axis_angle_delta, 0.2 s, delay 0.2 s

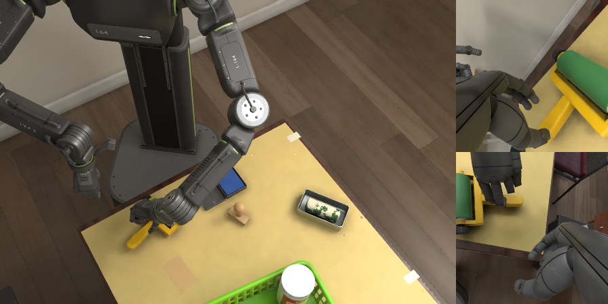R 466 -29 887, -41 -9 -91, 89 19 -42, 20, tips 12 17 104, 13 62 105, 6 37 62, -8 34 56, -18 32 50. L 534 106 819, 30 -22 -93, 59 81 0, 36, tips 13 -15 104, 20 -63 105, 5 -63 105, -8 -34 56, -18 -33 50. Base. Camera 1068 397 2107, -52 -6 -85, -14 99 1

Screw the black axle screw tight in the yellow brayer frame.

right position: 0.0 0.0 0.0; gripper: 2.0; thumb: 0.0 0.0 0.0; index: 0.0 0.0 0.0; middle: 0.0 0.0 0.0; ring: 0.0 0.0 0.0; little: 0.0 0.0 -0.1
left position: 0.5 3.1 4.5; rotation: -0.44 0.76 -0.48 0.2; gripper: 3.6; thumb: 0.0 0.1 0.0; index: 0.0 0.0 0.0; middle: 0.0 0.0 0.0; ring: 0.0 0.0 0.0; little: 0.0 0.0 0.0
base: 0.0 0.0 0.0
